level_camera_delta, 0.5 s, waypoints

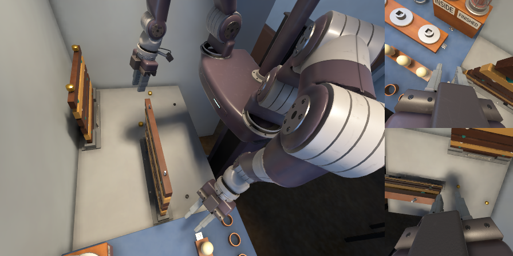R -122 458 556, -22 97 -11, -61 -4 79, 32. L 112 558 114, -50 76 -43, -65 0 76, 34. Base. Camera 1522, 15 76 63, 98 -19 0

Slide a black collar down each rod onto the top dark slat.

R521578539494565499500 L500500500 B500500500
